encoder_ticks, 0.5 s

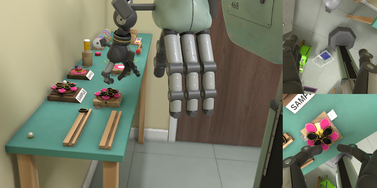R joints 103 69 -122 130 -75 -19 -70, 384 -362 77, 10 -13 -99, -77 -63 1, 28, tips 0 -24 129, 23 102 130, 0 22 131, -23 101 131. L joints -21 137 34 131 -62 34 -108, 405 269 311, 0 0 -100, 0 -100 0, 126, tips 0 76 145, 23 -74 147, 0 -74 147, -23 -74 147. Torso joints 798. Base. Camera 570 704 488, -24 -89 -39, -97 24 4
3215,2837,656,3532,1197,1834,1248,28,0,-24,129,23,102,130,0,22,131,-23,101,131,1813,3605,2438,3535,1348,2437,824,126,0,76,145,23,-74,147,0,-74,147,-23,-74,147,798,0,0,2048

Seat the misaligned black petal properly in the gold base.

3178,2939,662,3553,1301,1785,627,28,0,-23,129,23,102,130,0,21,131,-23,103,129,1812,3606,2437,3533,1348,2437,823,126,0,76,145,23,-74,147,0,-74,147,-23,-74,147,798,0,0,2048
